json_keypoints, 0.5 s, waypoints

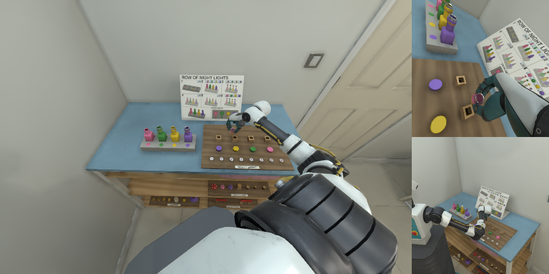R 452 -476 94, 0 0 -100, 97 22 0, 22, tips 15 30 124, 23 68 125, 6 65 125, -10 41 57, -21 40 52. Base. Head -32 49. Camera 56 -48 680, 56 -34 -76, -52 -85 0
{"arm": {"points": [451.9, -476.3, 214.3, 431.3, -480.8, 94.3, 472.1, -471.4, 94.3], "thumb": [14.6, 29.6, 123.7], "index": [23.0, 67.6, 125.4], "middle": [5.8, 65.5, 124.5], "ring": [-10.1, 40.8, 57.4], "little": [-21.5, 40.5, 51.7]}, "base": [0.0, 0.0, 0.000], "head": [-0.551, 0.854]}

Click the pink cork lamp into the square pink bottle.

{"arm": {"points": [546.9, -386.9, 249.3, 533.6, -389.8, 129.3, 559.6, -382.3, 129.3], "thumb": [18.5, 59.6, 111.8], "index": [21.4, 47.3, 119.5], "middle": [5.7, 51.6, 118.7], "ring": [-10.2, 42.1, 56.0], "little": [-21.1, 40.6, 51.3]}}
